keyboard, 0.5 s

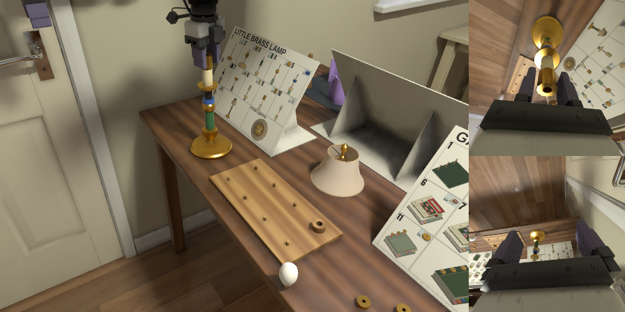R -447 207 817, 0 100 0, -53 0 85, 94. L -73 332 877, 0 100 0, 65 0 76, 38. Base. Camera 615, 0 59 81, 100 0 0

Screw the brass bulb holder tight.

L> w1 q59
